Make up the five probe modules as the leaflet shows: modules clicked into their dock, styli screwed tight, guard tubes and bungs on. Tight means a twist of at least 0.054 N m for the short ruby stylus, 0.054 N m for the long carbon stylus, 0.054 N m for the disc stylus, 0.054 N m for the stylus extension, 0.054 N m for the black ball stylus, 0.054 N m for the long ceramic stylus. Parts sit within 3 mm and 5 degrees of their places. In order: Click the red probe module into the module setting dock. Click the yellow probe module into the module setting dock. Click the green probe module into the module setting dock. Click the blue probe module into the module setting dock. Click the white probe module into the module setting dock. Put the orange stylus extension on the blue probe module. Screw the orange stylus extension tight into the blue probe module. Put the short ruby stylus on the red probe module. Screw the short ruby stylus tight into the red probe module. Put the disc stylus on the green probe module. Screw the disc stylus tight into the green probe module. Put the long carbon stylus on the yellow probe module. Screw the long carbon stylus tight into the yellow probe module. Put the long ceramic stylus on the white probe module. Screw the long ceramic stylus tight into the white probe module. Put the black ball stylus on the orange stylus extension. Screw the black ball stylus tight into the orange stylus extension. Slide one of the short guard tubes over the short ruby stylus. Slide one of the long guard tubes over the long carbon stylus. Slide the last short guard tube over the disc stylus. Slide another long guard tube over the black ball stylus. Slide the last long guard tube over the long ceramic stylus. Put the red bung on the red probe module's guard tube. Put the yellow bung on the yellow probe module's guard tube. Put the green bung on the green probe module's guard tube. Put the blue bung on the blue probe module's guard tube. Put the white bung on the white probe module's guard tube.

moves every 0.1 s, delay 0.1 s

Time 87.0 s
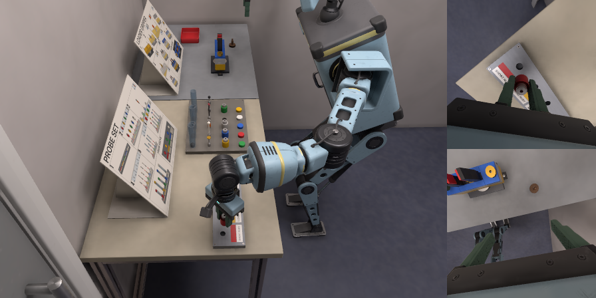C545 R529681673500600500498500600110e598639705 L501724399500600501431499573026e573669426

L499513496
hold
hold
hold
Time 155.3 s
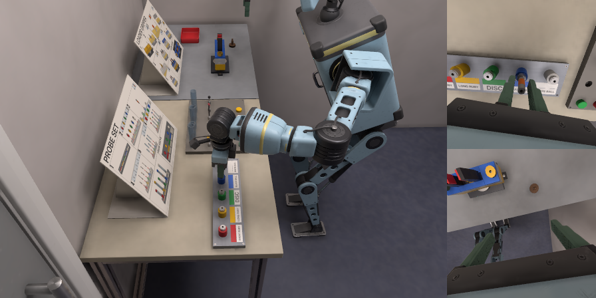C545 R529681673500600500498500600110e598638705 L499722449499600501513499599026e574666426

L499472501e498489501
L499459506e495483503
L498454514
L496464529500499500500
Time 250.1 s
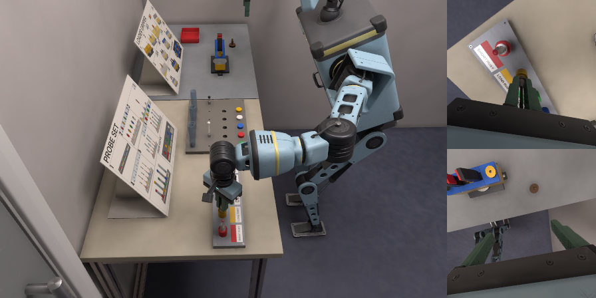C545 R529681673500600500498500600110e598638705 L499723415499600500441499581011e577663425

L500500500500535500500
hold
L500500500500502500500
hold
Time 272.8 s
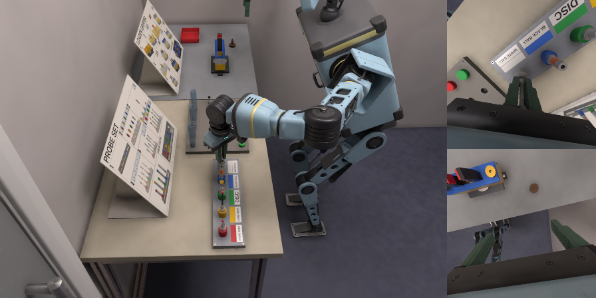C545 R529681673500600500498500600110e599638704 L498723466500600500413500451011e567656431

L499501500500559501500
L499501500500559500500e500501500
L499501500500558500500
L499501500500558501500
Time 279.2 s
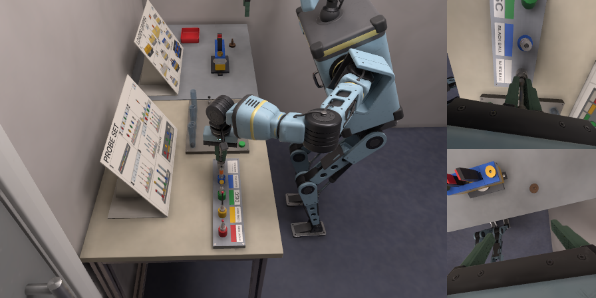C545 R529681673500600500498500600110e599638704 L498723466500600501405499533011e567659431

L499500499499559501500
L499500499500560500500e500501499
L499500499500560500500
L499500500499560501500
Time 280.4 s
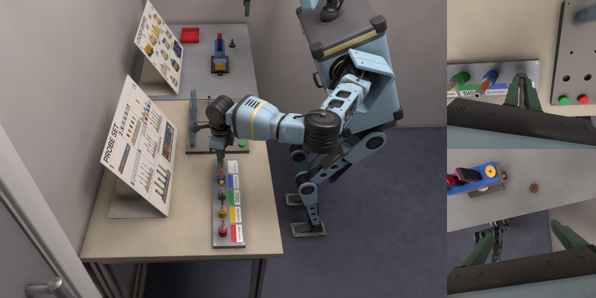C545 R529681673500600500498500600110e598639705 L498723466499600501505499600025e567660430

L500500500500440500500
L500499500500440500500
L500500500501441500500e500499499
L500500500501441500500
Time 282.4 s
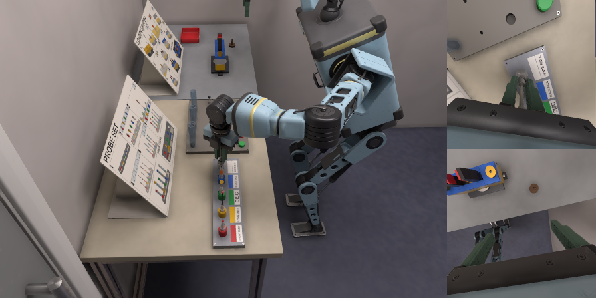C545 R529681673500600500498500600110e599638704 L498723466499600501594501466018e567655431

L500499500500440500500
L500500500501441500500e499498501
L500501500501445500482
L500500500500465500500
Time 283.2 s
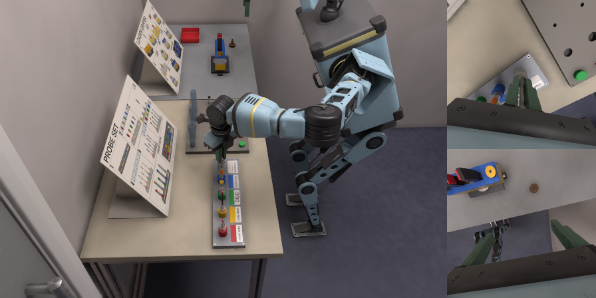C545 R529681673500600500498500600110e599638704 L498723466499600501574500567011e567655431

L500500500500546500500e500500500
L500499500499558500500
L500499500499559500500
L500499500500559500500e500501500
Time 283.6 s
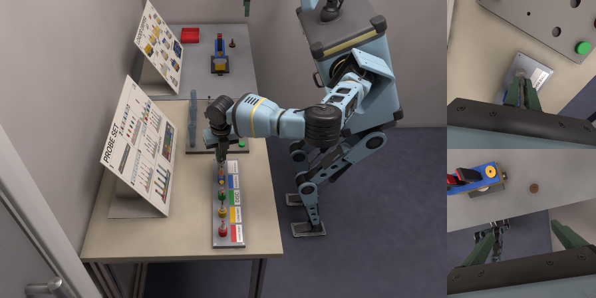C545 R529681673500600500498500600110e599638704 L498723466500600500600500506011e567655431

L500499500500560501500
L500499500499560501500
L500499500499559500500e500500500
L499500500499559500500
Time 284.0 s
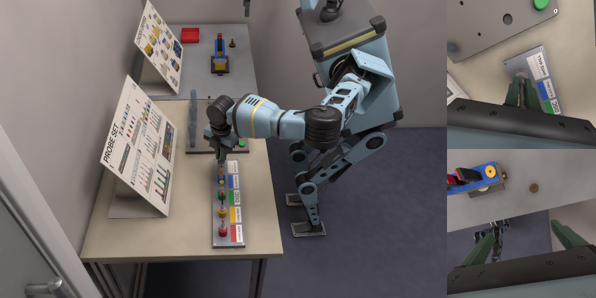C545 R529681673500600500498500600110e599638704 L499723466499600500568501427011e567656431

L499500500500560500500
L499500499500560501500
L500500499500559501500e502501499
L499500500500559501500
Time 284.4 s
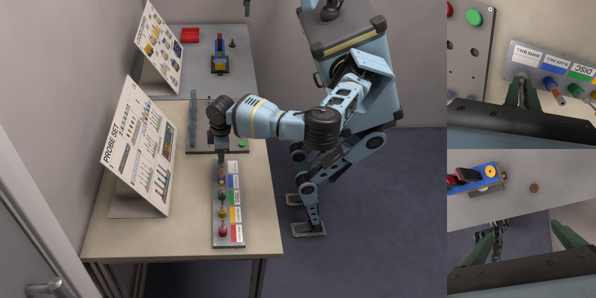C545 R529681673500600500498500600110e599638704 L499723466499600500487500401011e567657431

L499500500499560500500
L499500500499560501500e500501500
L499500500500560501500
L499500500500559500500
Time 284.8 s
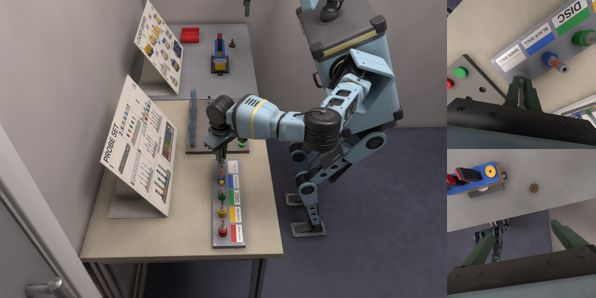C545 R529681673500600500498500600110e599638704 L498723466499600500415499447011e567658431

L499500500500560500500e501501500
L499500500500560501500
L500500500500559501500
L500500500499559501500e501501499
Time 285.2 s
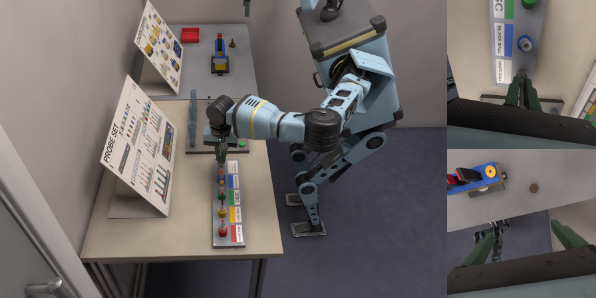C545 R529681673500600500498500600110e599638704 L498723466499600501405499532011e567659430

L499500500499560500500
L499500500500560500500
L499500500500560500500e499500499
L500500500499560501500
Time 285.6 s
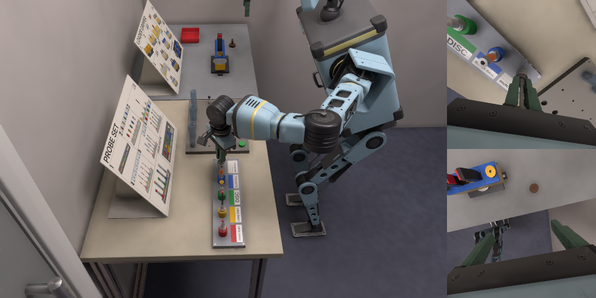C545 R529681673500600500498500600110e599638704 L498723466499600501465499594011e567659430

L500500500499555501500
L500500500500535500500
hold
L499500500500502500500
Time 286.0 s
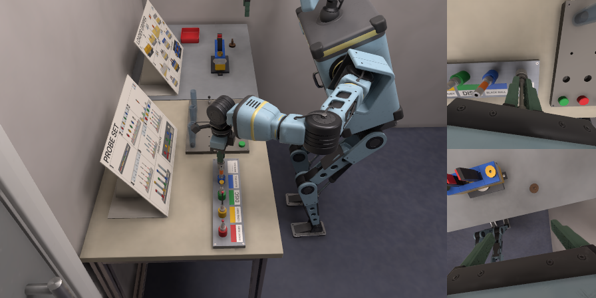C545 R529681673500600500498500600110e599638704 L498723466499600501528499596011e567660430

hold
hold
L500499500500475500514e500497500
L500499500500451500507
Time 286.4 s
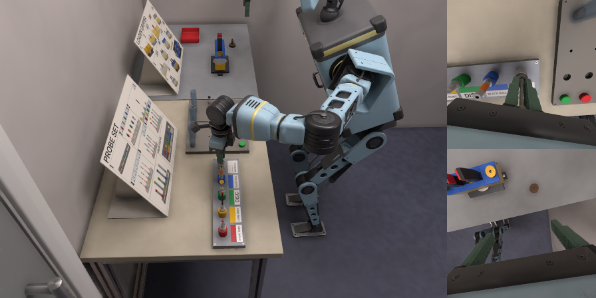C545 R529681673500600500498500600110e599638704 L498723466499600501515499599013e567660430

L500499500500441500500
L500501499500440500500e500498500
L500501499500440500500
L500500500500441500500
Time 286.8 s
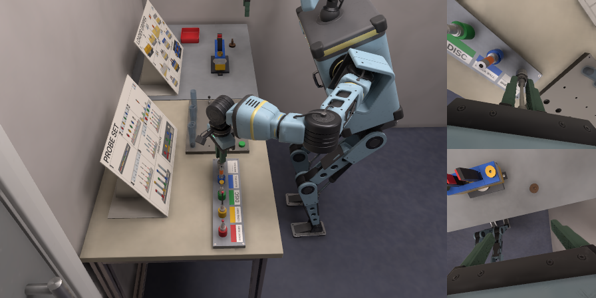C545 R529681673500600500498500600110e599638704 L498723466499600500434499575018e567659431

Re500500499 L500501501501441500500e501497500
Re499503500 L500500500501440501500
L500499500500440501500
L500499500500441500500
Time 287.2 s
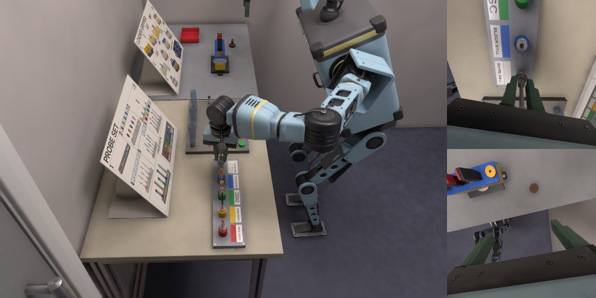C545 R529681673500600500498500600110e598638705 L498723466499600500400499496018e567658431

L500500500500441500500e499499501
L500500500500440500500
L500500500501440500500e501495501
L500500500501441500500
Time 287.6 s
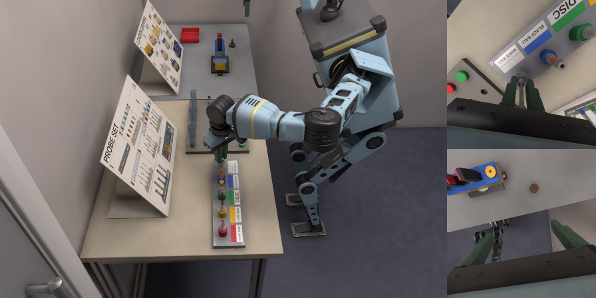C545 R529681673500600500498500600110e598638705 L498723466499600500440500420018e567657431

L500500500500441500500
L500500500500440500500
L500500500500440500500e500496501
L500500500500440500500
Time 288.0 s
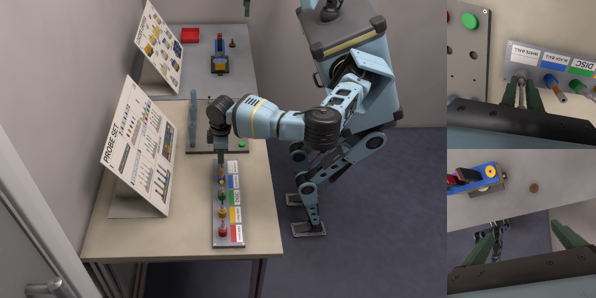C545 R529681673500600500498500600110e598638705 L498723466500600500523500403018e567656431

L500500501500441500500
L501501500500441500500
L500500500500440500500e501498500
L500500500501440500500
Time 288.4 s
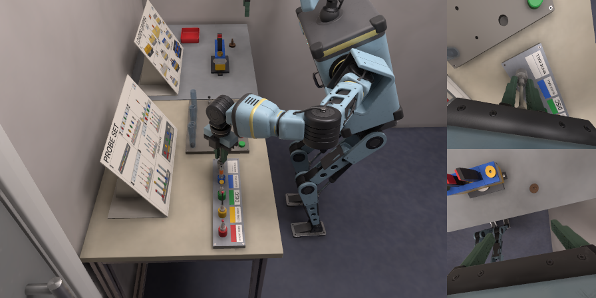C545 R529681673500600500498500600110e598639705 L498723466500600500590500456018e567656431

L500500500501440500500e500495501
L500500500500441500500
L499499500500441500500
L500500500500444500482
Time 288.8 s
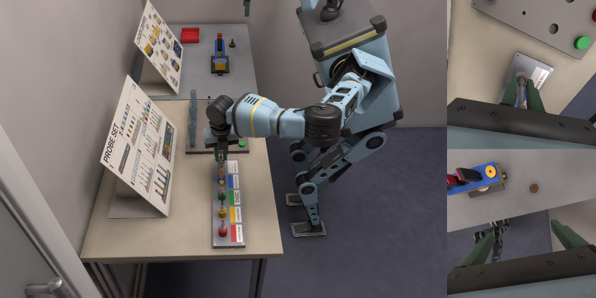C545 R529681673500600500498500600110e598638705 L498723466499600500591500541018e567655431

L500500500500465500500
L500500500500487500500
L500500500
L500500500500504500500
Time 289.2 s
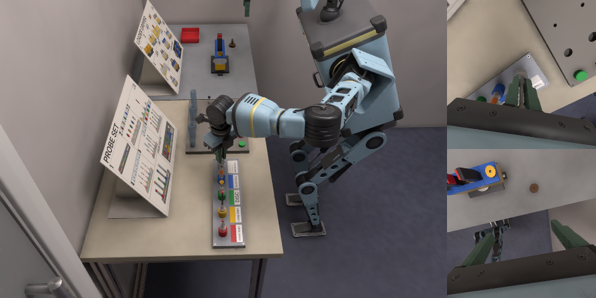C545 R529681673500600500498500600110e598638705 L498723466500600500573500568011e567655431

L500500500500525500500e501498500
L500500500500547500500
L500500500500558500500
L500500500500559500500e501502499
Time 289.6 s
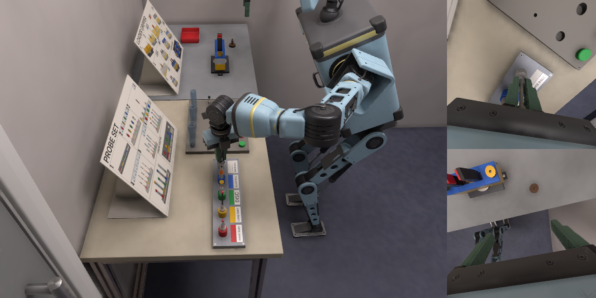C545 R529681673500600500498500600110e598639705 L498723466500600501599500517011e567655431

L500500500499559501500
L500500500499559501500
L500500500500560500500e500501500
L500500499500560500500
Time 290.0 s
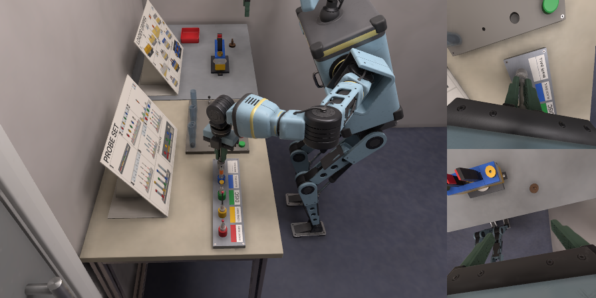C545 R529681673500600500498500600110e598638705 L498723466500600500576501435011e567656431

L499500500499560500500
L499500500499559500500e500501500
L499500500500559500500
L500500499500560501500
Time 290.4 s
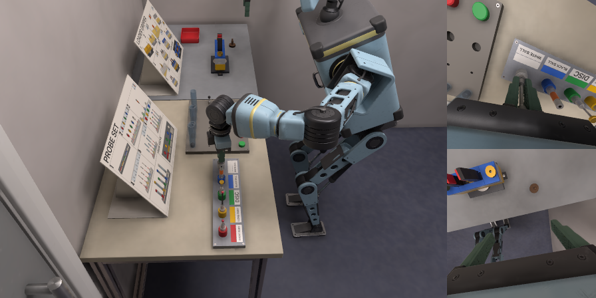C545 R529681673500600500498500600110e598639705 L498723466500600500498500400011e567657431

L500500499500560501500e501502499
L499500500500559500500
L499500500499559500500
L499500500499560501500e501501500
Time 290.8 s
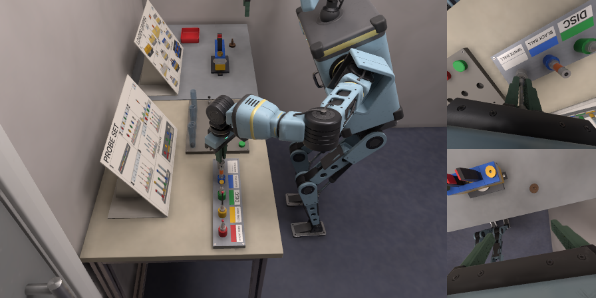C545 R529681673500600500498500600110e598638705 L498723466500600500421500438011e567658431

L500500500500560501500
L500500500500560500500
L499500500500560500500e500500501
L499500500500559500500
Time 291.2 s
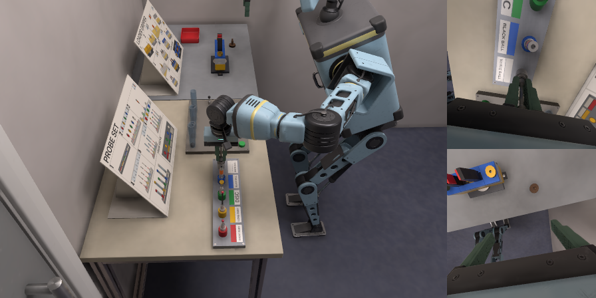C545 R529681673500600500498500600110e598639705 L498723466499600500402499522011e567658431

L500500500500559500500
L500500500500560500500e500502499
L500500500500560500500
L500500500499559500500
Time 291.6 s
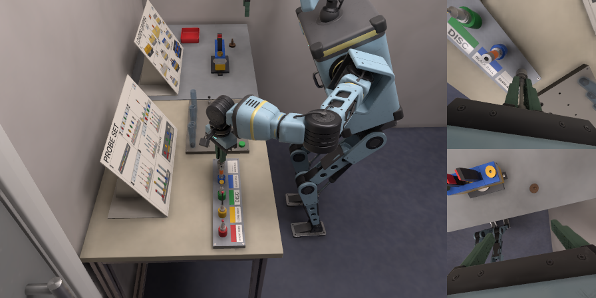C545 R529681673500600500498500600110e598638705 L498723466499600501455499589011e567659430

L500500500499559500500e499500500
L500500500500556500500
L500500500500536500500
hold
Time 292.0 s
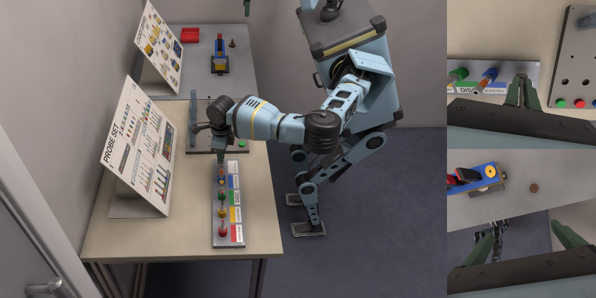C545 R529681673500600500498500600110e598638705 L498723466499600501527500596011e567660430

hold
hold
L500500499500477500514
L500500499500454500507e499497500
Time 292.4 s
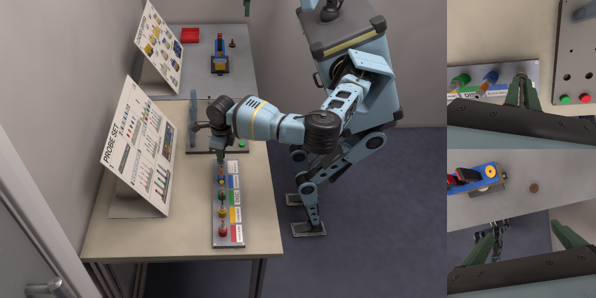C545 R529681673500600500498500600110e598638705 L498723466499600500516500599019e567660430

L500500500500444500500
L500500501500444500500
L500500500500444500500e500499499
L500500500500444500500
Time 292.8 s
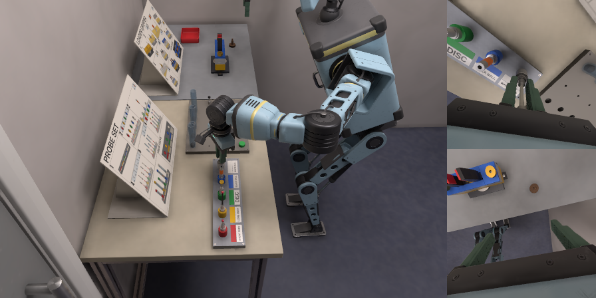C545 R529681673500600500498500600110e598638705 L498723466500600500438500579018e567659431

L500500500501443501500e500497499
L500500500500443501500
L500500500500443500500
Re500501500 L500501500501444500500e499498501
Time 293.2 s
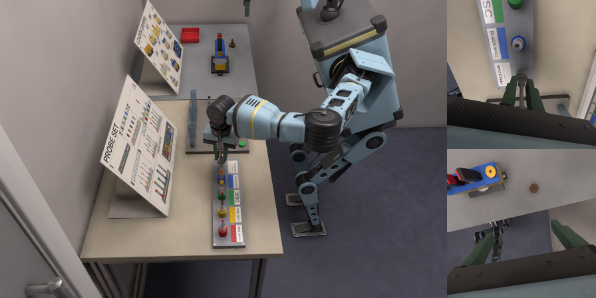C545 R529681673500600500498500600110e598638705 L499724466499600500400499506018e567659431

L499500500501444500500
L500499500500444500500
L500500500500443500500e500498501
L500500500500443500500
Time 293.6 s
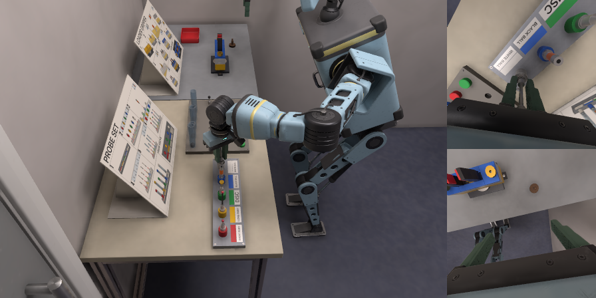C545 R529681673500600500498500600110e598638705 L498723466499600500429500430018e567658431

L500500500500444500500
L500500500500444500500e500497501
L500500500500444500500
L500499501500443500500
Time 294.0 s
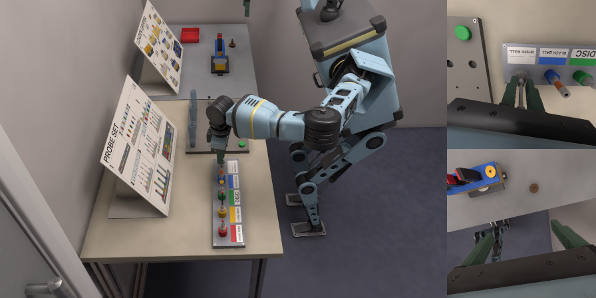C545 R529681673500600500498500600110e598638705 L498723466500600500504500400018e567657431

L500500500500443500500e500496501
L500501500500444500500
L500500500500444501500
L500500500500444500500
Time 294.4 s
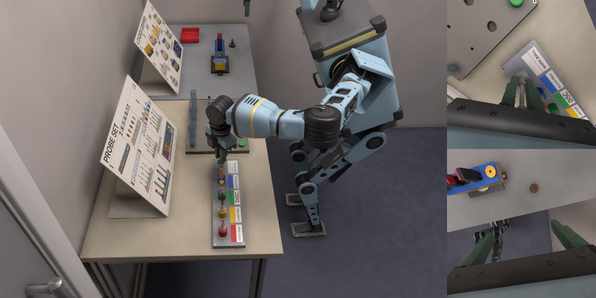C545 R529681673500600500498500600110e598638705 L498723466499600500577501436018e567656431

L500500500500443500500e499498501
L500500500500447500492
L500500500500467500500
L500500500501488500494
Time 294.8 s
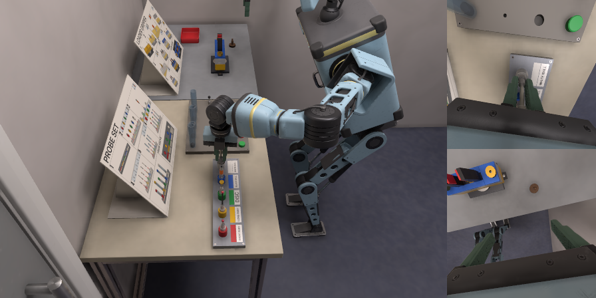C545 R529681673500600500498500600110e598638705 L498723466500600500600500501012e567656431

hold
L500500500500504500496
L500500500500523500496e501498500
L500500500500544500500
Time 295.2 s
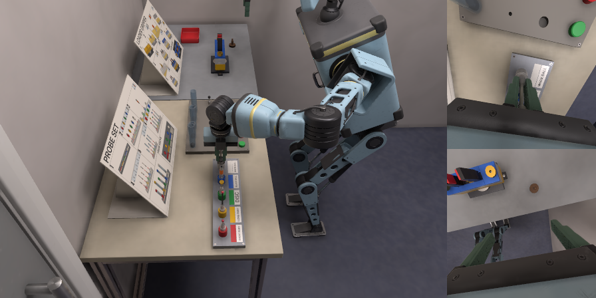C545 R529681673500600500498500600110e598638705 L498723466500600500599500489012e567655431

L500500500500555500500
L500500500500556500500
L500501500500556500500e500500500
L500501500500556500500
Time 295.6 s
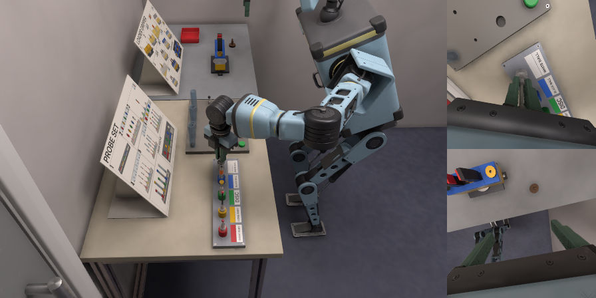C545 R529681673500600500498500600110e599638705 L498723466500600500559501420012e567656431

L500501500500556500500
L500501500500557500500
L500501500499557500500e501500500
L500501500499556500500
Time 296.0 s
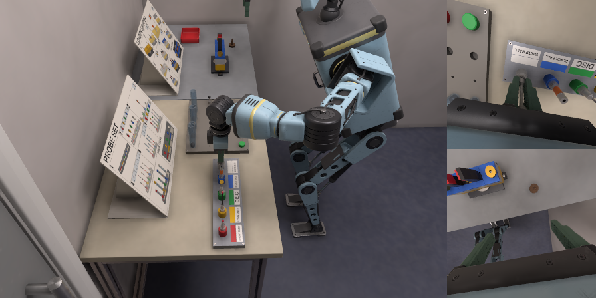C545 R529681673500600500498500600110e598638705 L498723466500600500480500402012e567657431

L500501499500556500500
L500501499500557500500
L500501499500557500500e501501499
L500501499499556500500
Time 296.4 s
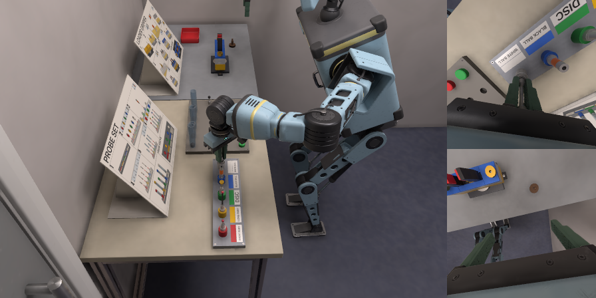C545 R529681673500600500498500600110e599638705 L498724466499600501414500450012e567658431

L500501499499556500500
L500501499499556500500e500501499
L500501499500557500500
L499501500500557500500
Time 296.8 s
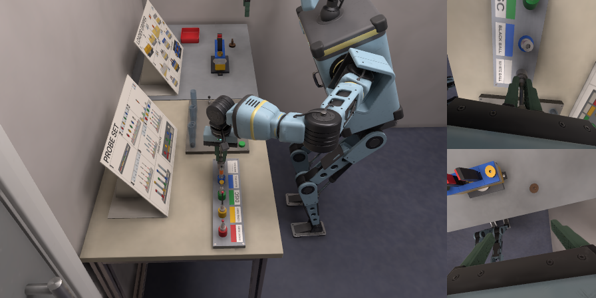C545 R529681673500600500498500600110e598638705 L498724466499600500405499530012e567659431

L500501500500557500500e499500500
L500501500500557500500
L500501500500557500500
L500502500499557500500
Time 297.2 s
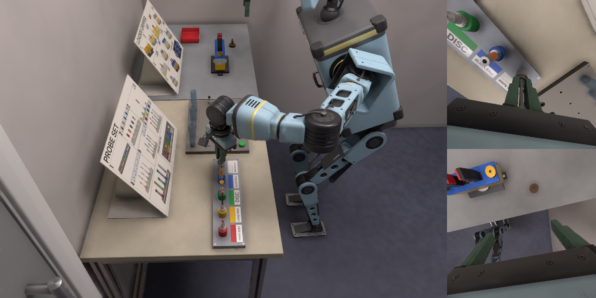C545 R529681673500600500498500600110e599638705 L498724466499600501458499591012e567659430

L501502500499557500500e499500500
L501502500500553500500
L501502500500533500500
L501502499500512499500
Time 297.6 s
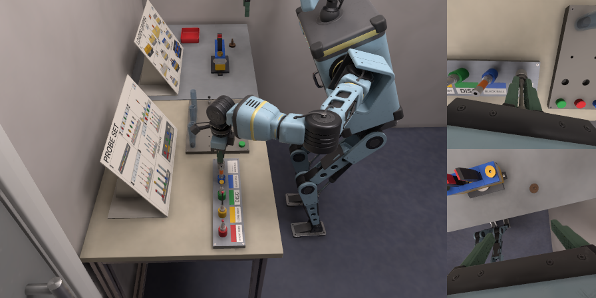C545 R529681673500600500498500600110e599638705 L498724466499600501526500596012e567660430

hold
hold
L501502499499500500515
L501502499499500500514
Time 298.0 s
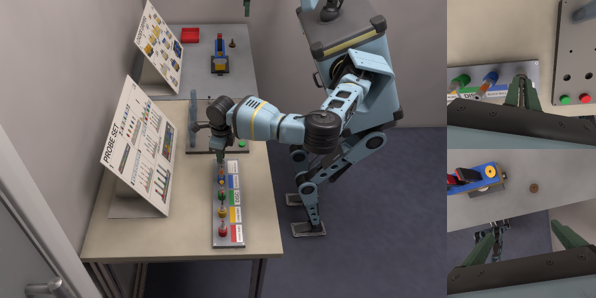C545 R529681673500600500498500600110e599638705 L498724466499600501529500596012e567660430

hold
hold
L499497501
L499486501
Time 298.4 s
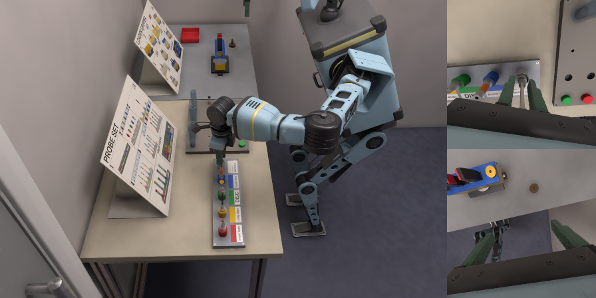C545 R529681673500600500498500600110e598638705 L498724466499600500529500596025e567660430

L500473500
L500459500
L500451501e501481503
L499448506e499479505
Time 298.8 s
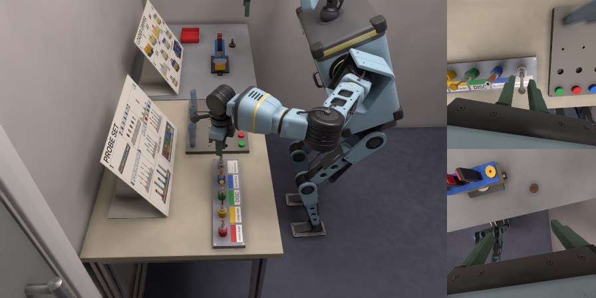C545 R529681673500600500498500600110e598638705 L498708466499600500529500596025e568655431

L498453514500498499500e493481509
L495470530500497499500e485484514
L493490543500496500500e479488518
L492503551500495500500
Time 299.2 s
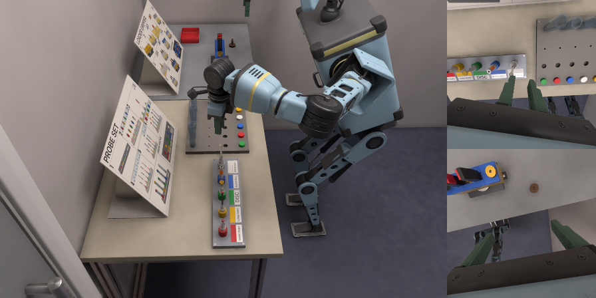C545 R529681673500600500498500600110e599638704 L497694478499600500525500597025e562648436

L493511552500495500500
L493514552500495500500
L493515551501495500500e474497527
L493514552501495500500e474497530
